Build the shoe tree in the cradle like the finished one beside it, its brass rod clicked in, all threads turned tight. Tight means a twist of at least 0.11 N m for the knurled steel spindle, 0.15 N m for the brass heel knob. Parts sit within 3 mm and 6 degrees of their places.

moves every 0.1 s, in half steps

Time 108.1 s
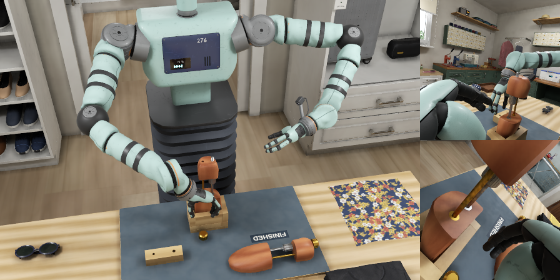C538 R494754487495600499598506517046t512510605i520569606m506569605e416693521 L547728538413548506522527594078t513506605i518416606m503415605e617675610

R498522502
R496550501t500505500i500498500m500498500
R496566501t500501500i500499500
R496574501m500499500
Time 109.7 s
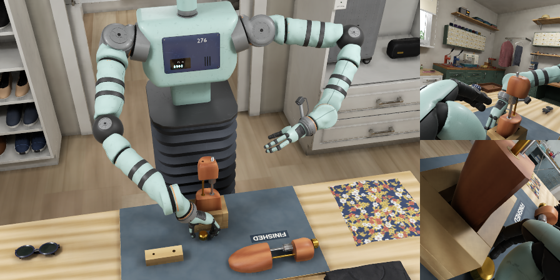C538 R494777486495600499598506517043t512512605i520568606m505568605e424705526 L547728538413548506522527594078t513506605i518416606m503415605e617675610

R498496502
hold
R498496502498500500500t500503500i500497500m500497500
Rt500508500i500491500m500491500
R499496504t500512500i500488500m500488500
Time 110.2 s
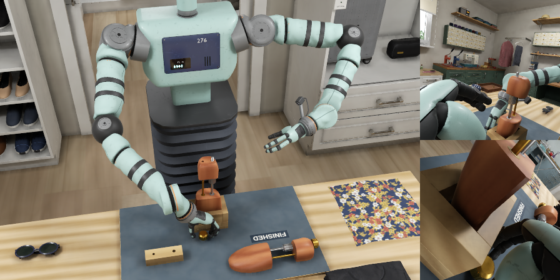C538 R494777486495600498598506517037t512514605i520564606m505565605e424705526 L547728538413548506522527594078t513506605i518416606m503415605e617675610

Rt500504499i500498499m500498499
Rt502517496i499492498m500492497
Rt503528489i498487496m499487495
Rt504533485i498482494m499482493
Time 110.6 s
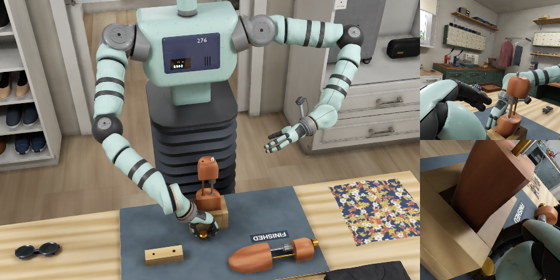C538 R494777486495600498598506517021t513524604i520558605m506558604e424705526 L547728538413548506522527594078t513506605i518416606m503415605e617675610

Ri498483494
R498496502t503532485i498482494m500482493
R498488502t503531485
R498476502t503530486m499483493
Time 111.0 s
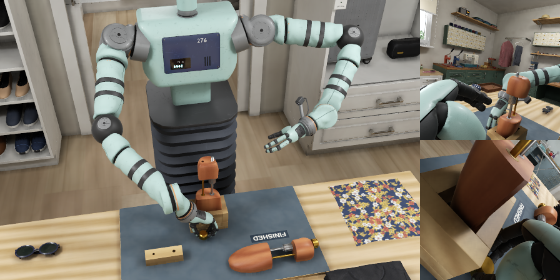C538 R494777486495600498598506517019t513525604i521556605m506557605e423704526 L547728538413548506522527594078t513506605i518416606m503415605e617675610

R498460502t503527488i497486496m499485494
R498444502t503524491i497488497m499487495
R498422502t503521492i498489497m500489496e474468487
R498402502t503518494i498490497m500490496
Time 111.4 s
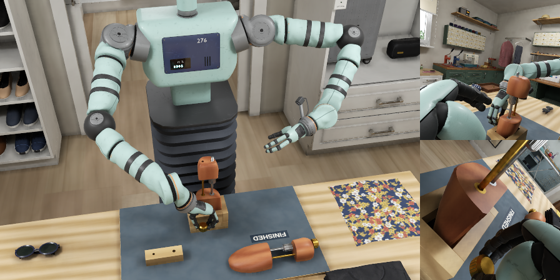C538 R494767486495600498598506517019t512525604i520556605m505557605e418699523 L547728538413548506522527594078t513506605i518416606m503415605e617675610

R498390502t502515495i499492497m500491497
R497384504t502514496i499492498m500492497
R498382502t501514496i499493498
R498382502t502517495i498492498m500491497
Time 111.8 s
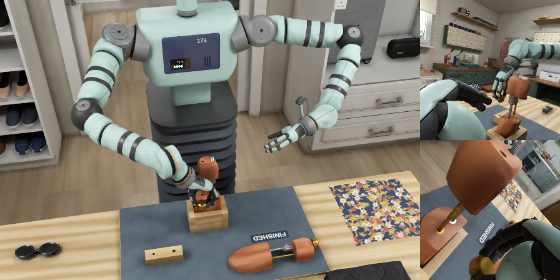C538 R494739486495600498598506517020t513524604i520556605m505557605e413685519 L547728538413548506522527594078t513506605i518416606m503415605e617675610

R499382504502490500500t502519493i498491497m500490496
R501384506500478500500t502521493i498488497m500488496
R505390519500464500500t502522493
R508402532500450502500t502522492
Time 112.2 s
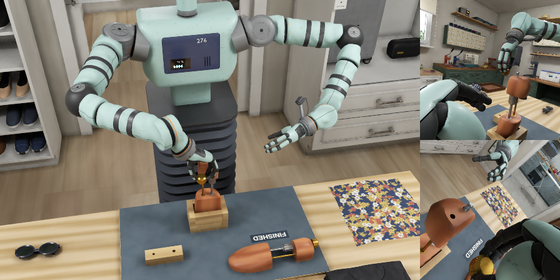C538 R494715488495600497594506532020t513524604i520556605m506557605e413671517 L547728538413548506522527594078t513506605i518416606m503415605e617675610

R514432543498440502500t502522492
R519462550498438502500t502519494i499490497m499489496
R519482554500438502500t501517494i499491497m499490496
R519496554499438504500t501516496i499492498m499491497
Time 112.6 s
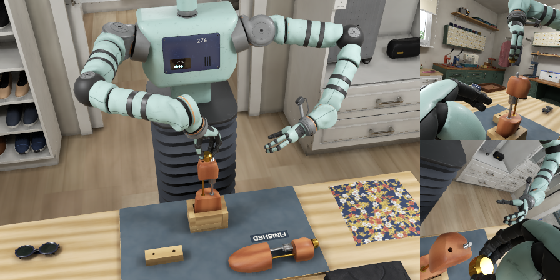C538 R498705498496600493570508571020t513523604i520556605m505557605e422663516 L547728538413548506522527594078t513506605i518416606m503415605e617675610

R517502552499440504500t501515496i499493498m500492497
R514508545500444502500t501514496
R507512530500464502500m500493497
R499514514500484502500t501513496i499494498
